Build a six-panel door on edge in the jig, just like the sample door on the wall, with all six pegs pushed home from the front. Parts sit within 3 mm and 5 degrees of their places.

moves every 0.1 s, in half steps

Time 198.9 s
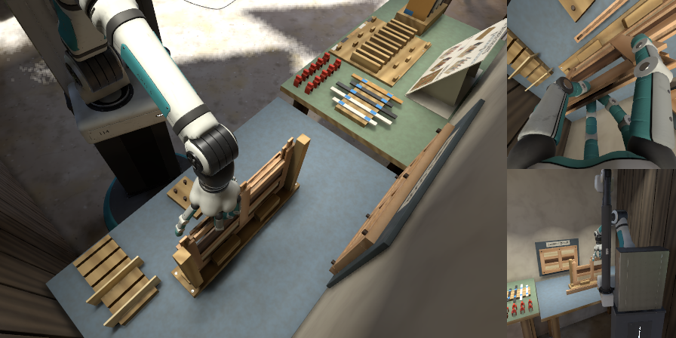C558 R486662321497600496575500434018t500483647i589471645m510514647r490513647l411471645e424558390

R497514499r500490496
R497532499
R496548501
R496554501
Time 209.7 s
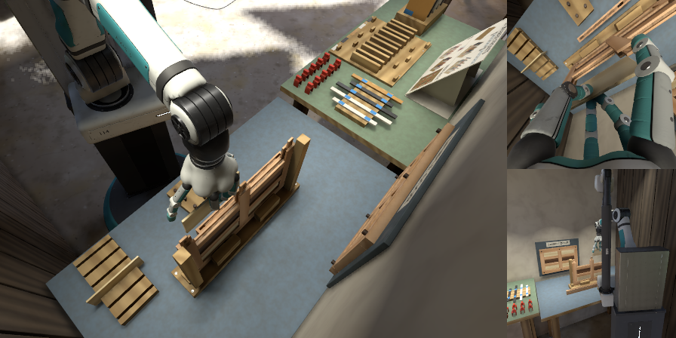C558 R485641322499600498575500434003t500490646i589471645m506508647r494507647l411471645e418555395

R496498501
Rm491490492r507492494
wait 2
R496514501
R496530501
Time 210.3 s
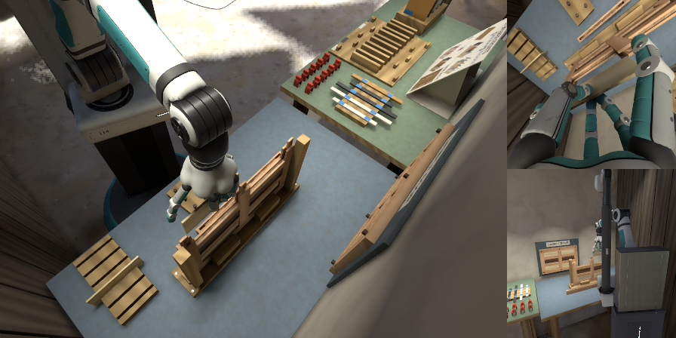C558 R485643322499600498575500434003t500490646i589471645m506508647r494508647l411471645e418555395

R497538502
R497534502
R498526501
R501520497
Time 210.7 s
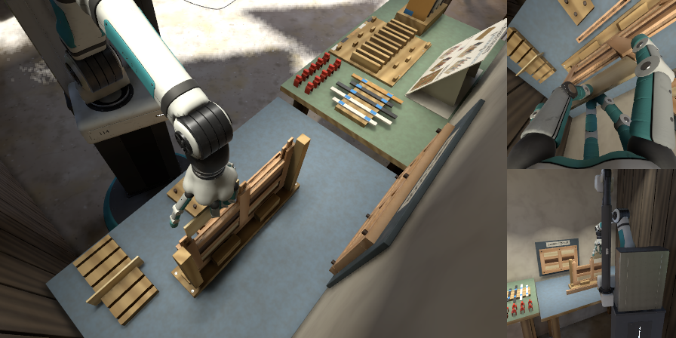C558 R485649322499600498575500434003t500490646i589471645m506508647r494508647l411471645e420555394

R499514498
R497510502
hold
hold
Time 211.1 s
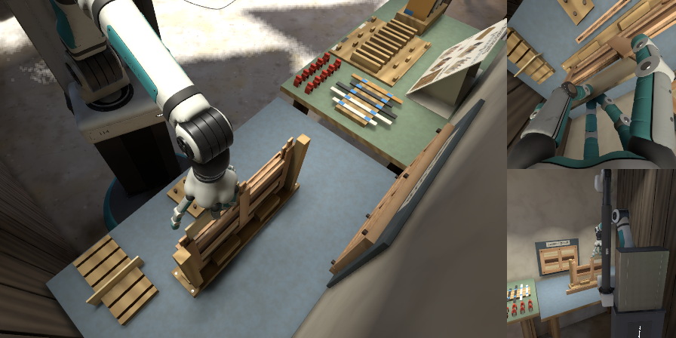C558 R485652322499600498575500434003t500490646i589471645m506508647r494508647l411471645e420556393

hold
hold
R497498499
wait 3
R497512502
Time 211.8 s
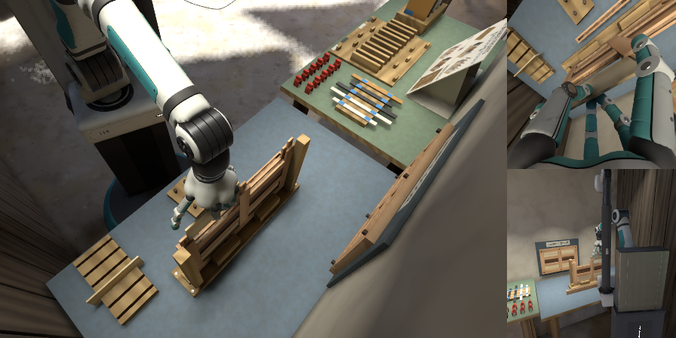C558 R486652321499600498575500434003t500490646i589471645m506508647r494508647l411471645e420556393

R497526502
R498536501
R498538501
R497534502
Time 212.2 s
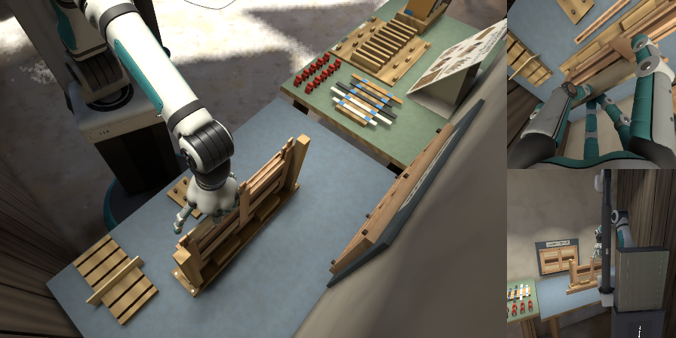C558 R486659321499600499575500434003t500490646i589471645m506508647r494508647l411471645e422557391

R496524501t500513492m490490491
R496516501
R498510501
R498504501
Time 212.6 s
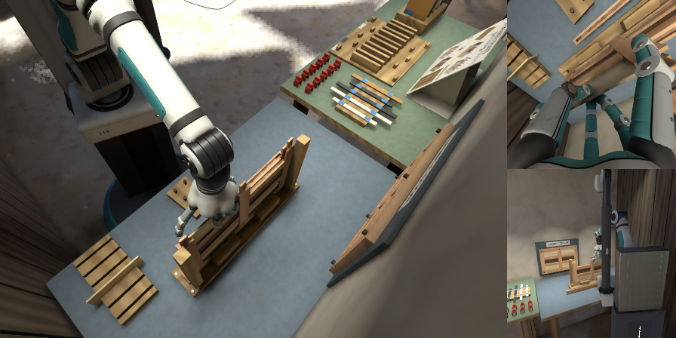C558 R486664321499600498575500434003t500490646i589471645m506508646r494508647l411471645e423558390

hold
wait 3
Rt500506496m495495496r504496497
R497494502t500499500m500499500r500499500
Rm500501500r500501500
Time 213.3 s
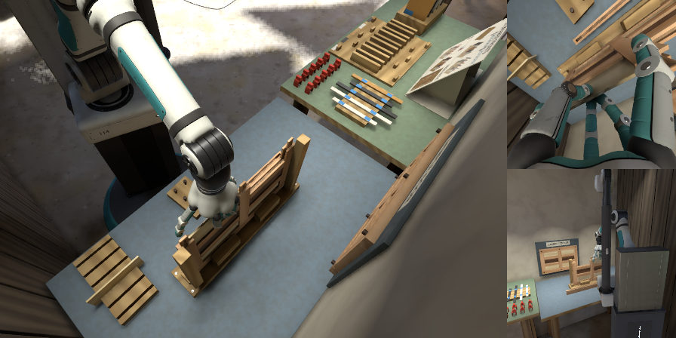C558 R486664321499600498575500434005t500489646i589471645m506508647r493508647l411471645e423558390

Rm500501500r500501500
R497488499t500500499m500501499r500501499
R497472499t500499499i502499499m500501499r499501499l498499499
R494450499t500495499i503499499m502503499r497504499l497499499
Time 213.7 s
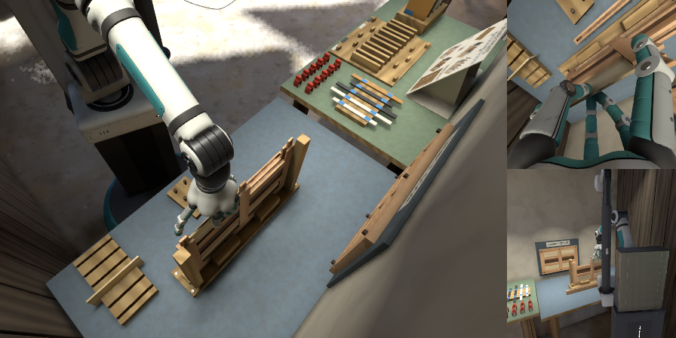C558 R486661321499600498575500434008t500488646i589471645m507510647r492510647l411471645e422557391

R490436499t500491501i512496493m504506500r495507500l487496493
R472438497t500489501i513496492m506509500r494509500l484495491
R451452495t500490501i513496492m507509501r494509500l485495490
R427478489i511496492l488496491
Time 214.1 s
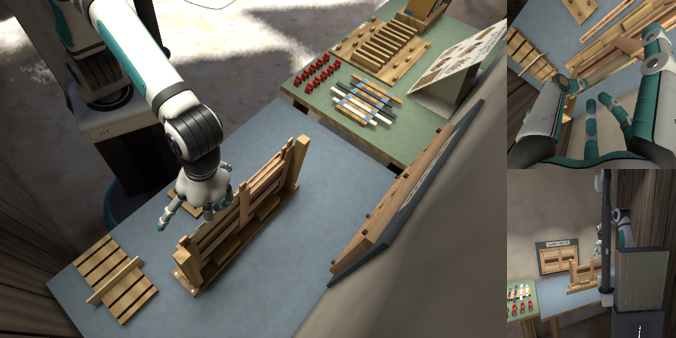C558 R480649321499600498575499434028t500477647i602467638m512517646r487518647l396466637e417554395

R414504483502500499500i509497493l492497493
R407524476i507498494
R407532469i505498496l498499498
R408540463l497499497
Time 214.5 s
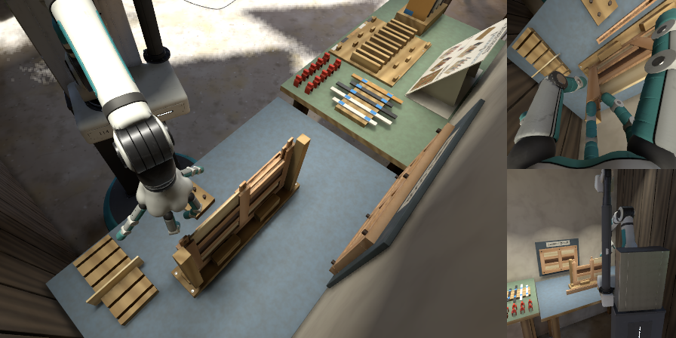C558 R462653316500600499575499434036t500474647i612464630m515521647r484521647l390464632e411553396

R410544459
R412546458l498499498
R413550460500500500500
R418556461
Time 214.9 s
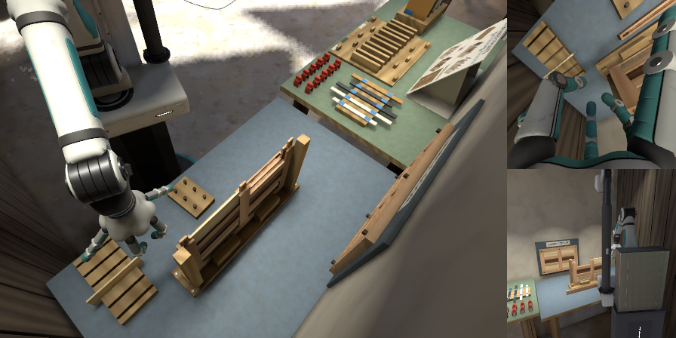C558 R443663307500600500575500434036t500474647i613463629m515521647r484521647l388463630e408554391

R426564461
R432572464
R439580466
R441584470500502500500
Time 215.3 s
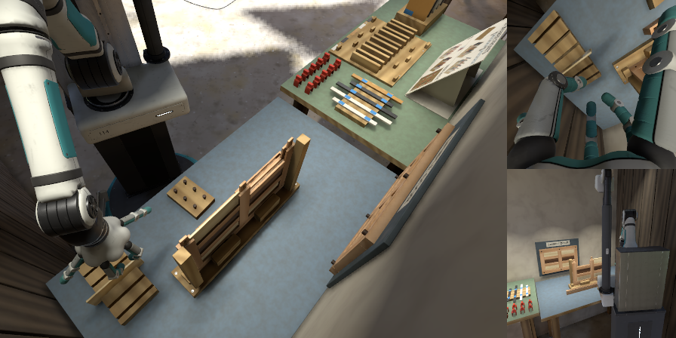C558 R429679299500600500575500434036t500474647i613463629m515521647r484521647l387463629e407558380

R442582474
R445574479
R452564486
R466546492
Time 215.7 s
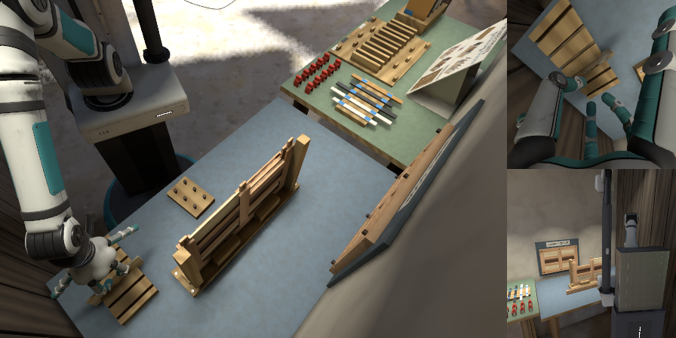C558 R417695294501600501575500434036t500474647i613463629m515521647r484521647l387463629e405564369

R476528497
R490510499
R497502502
hold
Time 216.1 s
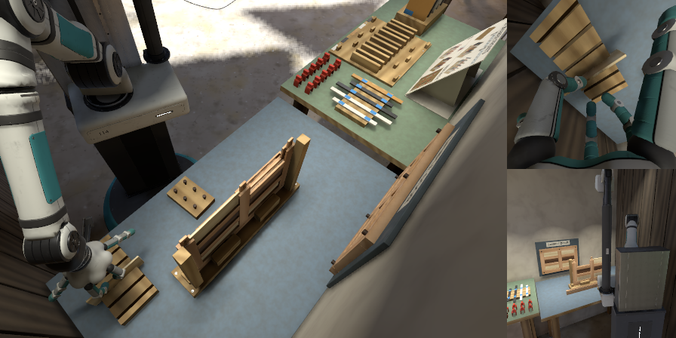C558 R415699293501600500575500434036t500474647i613463629m515521647r484521647l387463629e404566366

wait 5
R501500502
hold
hold
hold
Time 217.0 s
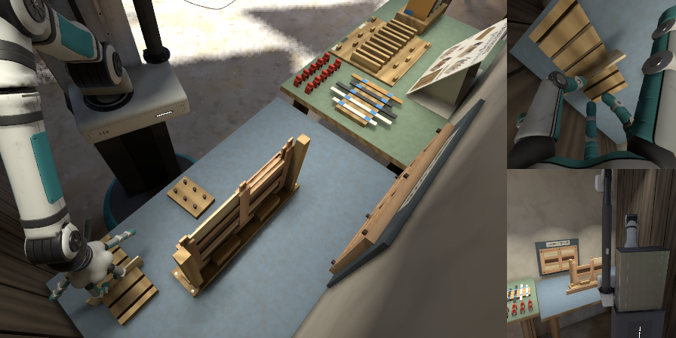C558 R415699293500600500575500434036t500474647i613463629m515521647r484521647l387463629e404566366

R497512502t500504500m497496500r502497500
R498530504t500505500m496495500r503496500
R498544504t500505500r503496500
R499548503t500505500m496495499r503496500
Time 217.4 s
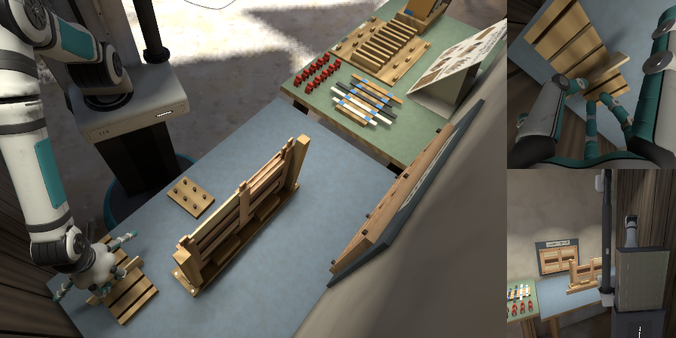C558 R415705294500600500575500433027t500478647i613463629m512517647r486518647l387463629e405568363

R498546501t500505500m496495499r503496500
R498540501t500505500m497495500r503496500
R498528501t500505500m497496500r504496500
R498518501t500505500m497496500r504496500
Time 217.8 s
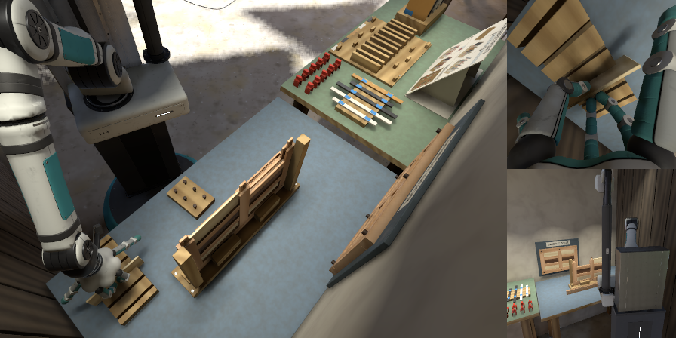C558 R415714294500600500575500433016t500484647i613463629m509512647r490514647l387463629e405573358

R499508503t500505500m497495500r504495500
R499502503t500505500m497495500r503495500
Rt500506500m496495500r504495500
Rt500501499m499499499r504494500
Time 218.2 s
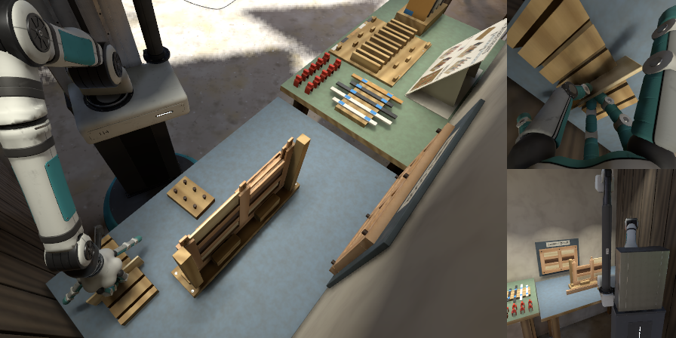C558 R415715294500600500575500433006t500489648i613463629m507508648r493509648l387463629e406573358

Rr506493501
R498498501t500507496i499500501m495493495r505494495l501501501
R498486501t500513494i496501503m492490494r507491491l504502504
R498470501t500517491i493502506m490488492r508489488l507502506
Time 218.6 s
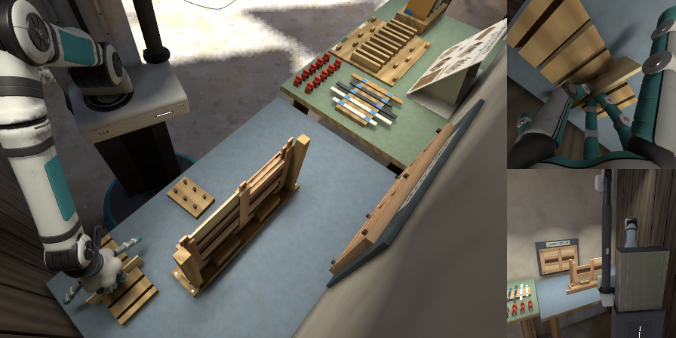C558 R415714294500600500575500434004t500489647i611463630m506507647r494507649l388464630e405573358

R498446501i494502505l506502505
R498428501t500514491i494502505m491487491r508489491l506502505
R499426503i494502505l506502505
R499438503i494502505r508490492l506502505
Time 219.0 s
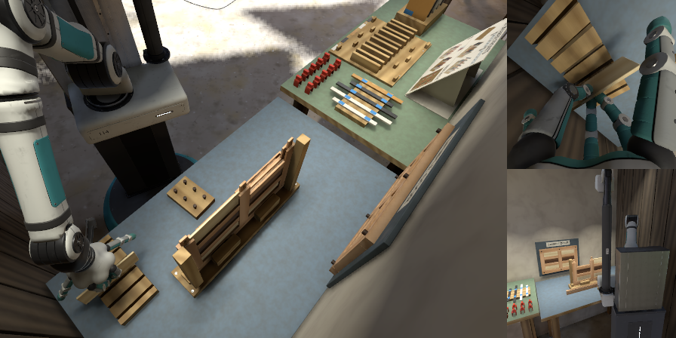C558 R415703294501600500575499433003t500491647i605465636m506508648r494508648l395466636e404567366

R498462501i494502504l506502504
Rt500514492i496502503l503501502
hold
Ri497501502m490487490r507490493l503501502
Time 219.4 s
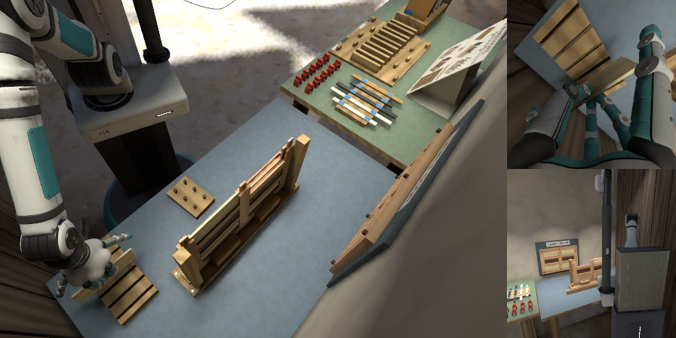C558 R415697294500600500575500433003t500491647i599468641m506507648r494508647l401468640e404565368

R501496502i498501501
R508488502
R518478502
R534462504i498501501m490486490r507491493
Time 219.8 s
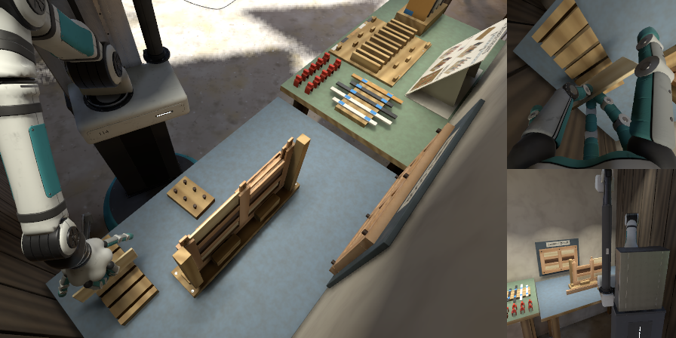C558 R417695294500600500575500433003t500490647i597469642m506507647r494508648l404469642e405564369

R549446508
R561428512i497501502r507492494
R568420519
R571416523
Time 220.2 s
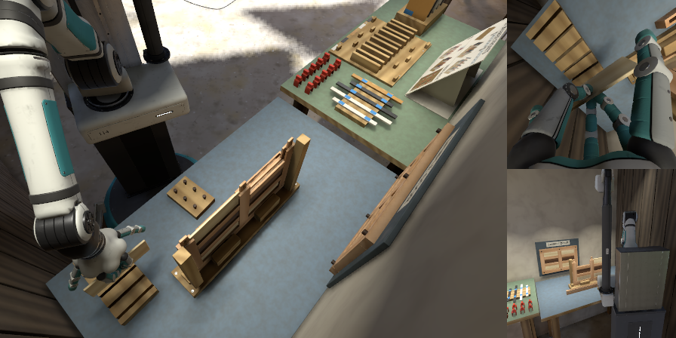C558 R429681296500600500575500433003t500491647i594470643m506507648r494508647l404469642e408560377

R569416528501502497500
R566416533
R563416537
R562416543i501499499m490485489r506492495
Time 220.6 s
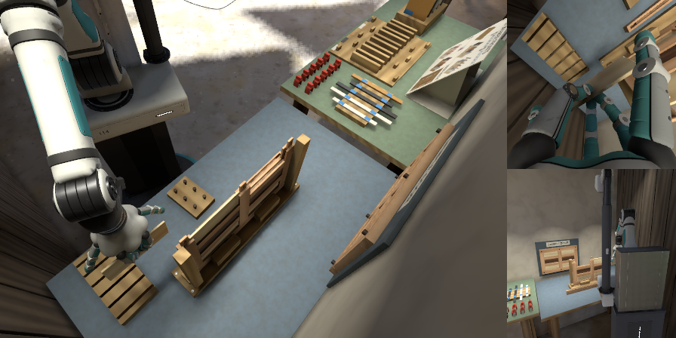C558 R444663303501600499574499433003t500491647i593470644m506507648r494508648l404469642e409555388

R560418546
R559420552501500497500
R560424554t499515491i499500500m490485488r506493495
R564434556502500496500
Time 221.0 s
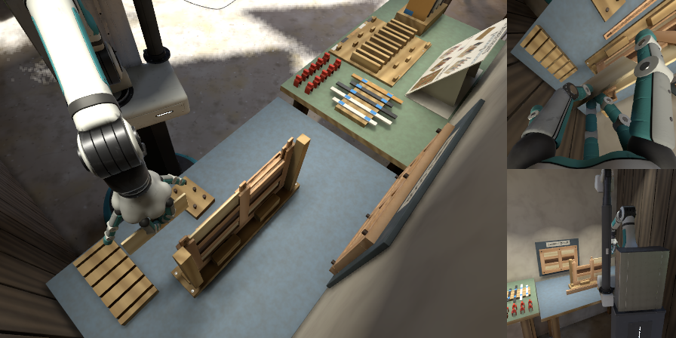C558 R456648312502600499574498433003t500491647i594469643m506507648r493508648l404469642e408552398

R569444557t499515491i498501501
R577458557503500498500t499515491i497501501
R583468555503500498500
R589484554503500498500
